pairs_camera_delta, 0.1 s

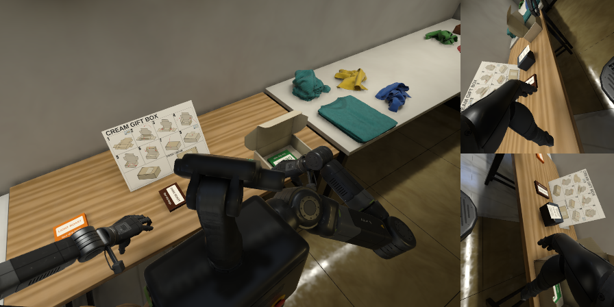R 227 119 1024, 17 51 84, -97 -8 24, 96, tips 15 -12 123, 21 106 124, 4 107 125, -13 107 122, -28 104 103. L -325 296 871, -12 56 82, -65 58 -49, 96, tips 15 12 123, 21 -104 125, 4 -106 125, -12 -107 121, -28 -104 102. Base. Camera 943, -4 -69 -72

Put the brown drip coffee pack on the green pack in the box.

R: position x=-22 y=+36 z=-22 rotation rx=-6.1 ry=-10.7 rz=-9.8 thumb thumb_x=+0 thumb_y=+0 thumb_z=+0 index index_x=+0 index_y=+0 index_z=+0 middle middle_x=+0 middle_y=+0 middle_z=+0 ring ring_x=+0 ring_y=-1 ring_z=+0 little little_x=-1 little_y=+1 little_z=+0 | L: position x=+0 y=+0 z=+0 thumb thumb_x=+0 thumb_y=+0 thumb_z=+0 index index_x=+0 index_y=-2 index_z=-1 middle middle_x=+0 middle_y=+0 middle_z=+0 ring ring_x=+0 ring_y=+0 ring_z=+0 little little_x=+0 little_y=+0 little_z=+0 | base forward=+0 left=+0 turn_left=+0.0
